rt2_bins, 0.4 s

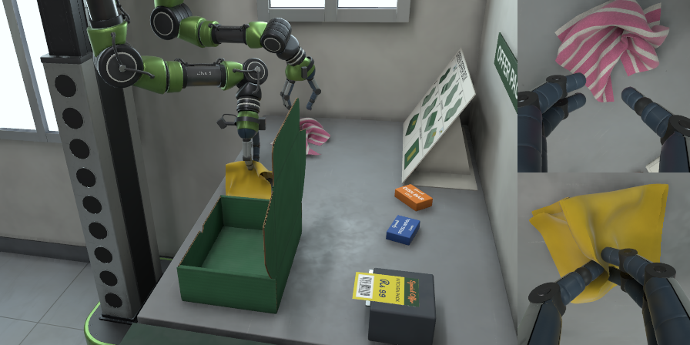R 366 -71 70, 0 0 -100, -9 100 0, 0, tips 0 -7 146, 12 6 147, -12 7 147. L 451 207 132, 0 0 -100, 86 51 0, 36, tips 0 27 145, 12 -26 147, -12 -26 146. Base. Camera 742 -1300 724, -24 85 -47, 97 25 -5

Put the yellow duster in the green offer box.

0 144 102 189 128 128 135 255 128 128 128 128 128 128 128 128 128 128 128 128 128 128 128 181 128 128 128 128 128 128 128 128 128 128 128 128
